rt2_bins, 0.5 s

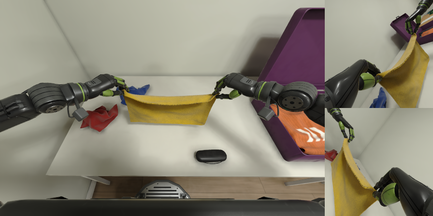R 452 -219 320, 38 32 -87, 63 60 50, 0, tips 17 32 124, 21 49 125, 3 46 125, -12 47 121, -28 49 109. L 446 163 320, 36 -33 -87, -66 57 -49, 0, tips 17 -57 121, 21 -70 127, 4 -61 123, -13 -60 122, -27 -62 109. Base. Head 0 52. Camera 98 0 675, 62 0 -79, 0 -100 0

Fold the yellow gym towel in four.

0 98 127 95 128 128 128 255 128 128 128 128 128 128 128 128 128 128 128 128 128 128 128 97 127 97 128 128 128 255 128 128 128 128 128 128 128 128 128 128 128 128 128 128 128 128 128 128 128 128
